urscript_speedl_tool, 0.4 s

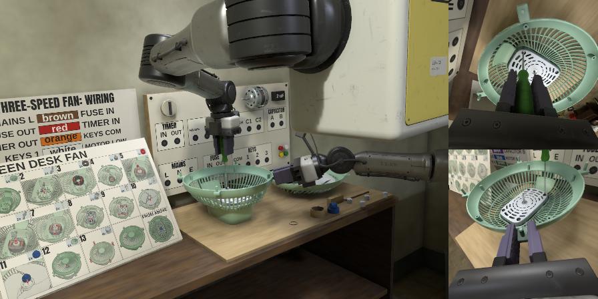R 136 298 1028, -95 26 19, 20 0 98, 16. L -14 232 1120, 0 100 0, 82 0 -58, 22. Base. Camera 431, -1 20 98, 100 6 0

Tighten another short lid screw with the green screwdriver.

speedl(in_tool([0.000, 0.000, 0.000, 0.00, 0.00, 0.00]), a=5) # right
rq_move(231) # right
speedl(in_tool([0.000, 0.000, 0.000, 0.01, -0.01, -2.20]), a=5) # left
rq_move(217) # left
set_base([0.000, 0.000, 0.000])
